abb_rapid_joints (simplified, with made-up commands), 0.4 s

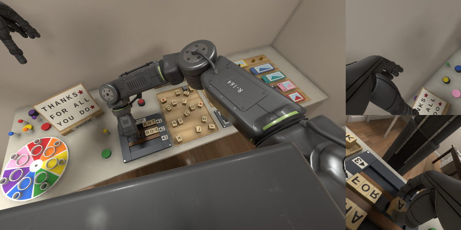R joints 83 -8 -114 72 126 -81 -117, 346 95 59, 0 0 -100, -99 -13 0, 22, tips 13 22 104, 20 56 105, 6 56 105, -9 36 47, -18 35 42. L joints 147 62 -124 117 91 -71 52, 482 261 393, 0 0 -100, -100 0 0, 81, tips 13 10 103, 18 -89 104, 3 -90 105, -11 -90 102, -24 -88 86. Torso joints 740. Base. Head -13 61. Camera 117 -12 592, 47 -11 -88, -22 -98 0
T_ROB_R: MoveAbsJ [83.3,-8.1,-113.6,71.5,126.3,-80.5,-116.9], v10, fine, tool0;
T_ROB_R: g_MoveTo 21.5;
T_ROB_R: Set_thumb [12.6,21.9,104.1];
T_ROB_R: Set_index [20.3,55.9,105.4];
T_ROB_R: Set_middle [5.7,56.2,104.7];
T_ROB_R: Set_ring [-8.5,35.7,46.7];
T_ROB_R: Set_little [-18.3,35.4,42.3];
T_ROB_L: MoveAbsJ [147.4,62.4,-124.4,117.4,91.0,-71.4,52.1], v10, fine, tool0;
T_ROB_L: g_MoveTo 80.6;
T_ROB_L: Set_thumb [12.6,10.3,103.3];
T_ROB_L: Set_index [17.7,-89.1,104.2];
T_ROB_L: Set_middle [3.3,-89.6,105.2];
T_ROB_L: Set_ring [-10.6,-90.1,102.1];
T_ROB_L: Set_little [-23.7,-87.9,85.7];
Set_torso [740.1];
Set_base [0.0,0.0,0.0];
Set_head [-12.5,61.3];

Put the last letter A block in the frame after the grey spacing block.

T_ROB_R: MoveAbsJ [83.0,-8.0,-113.7,71.5,126.2,-80.2,-116.6], v10, fine, tool0;
T_ROB_R: g_MoveTo 7.0;
T_ROB_R: Set_thumb [13.5,33.4,101.1];
T_ROB_R: Set_index [18.7,49.2,103.2];
T_ROB_R: Set_middle [5.4,50.6,102.7];
T_ROB_R: Set_ring [-8.6,35.9,46.4];
T_ROB_R: Set_little [-17.7,34.6,42.9];
Set_base [0.0,0.1,0.0];
